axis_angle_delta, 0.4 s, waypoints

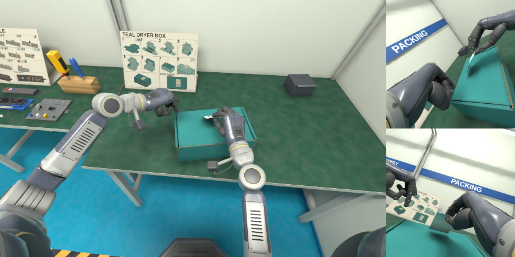R 520 -80 198, 81 35 -47, 53 -10 84, 0, tips 15 40 123, 20 51 125, 5 54 125, -12 55 121, -28 50 109. L 562 66 186, 28 -38 -88, -52 71 -47, 0, tips 21 -45 80, 18 -48 124, 6 -43 75, -10 -40 66, -22 -39 60. Base. Head 0 50. Camera 110 1 634, 64 0 -77, 0 -100 0

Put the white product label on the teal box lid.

right position: 0.4 0.1 -2.7; rotation: -0.09 0.89 0.45 1.2; thumb: 0.0 0.7 -0.2; index: 0.0 -0.5 -0.2; middle: 0.0 -0.2 -0.1; ring: 0.0 0.0 0.0; little: 0.0 0.0 0.0
left position: 1.2 -3.9 -0.7; thumb: 0.0 0.0 0.1; index: 0.0 0.0 0.0; middle: 0.0 0.0 0.0; ring: 0.0 0.1 0.1; little: 0.0 0.0 0.0
base: 0.0 0.0 0.0
head: -0.2 0.0
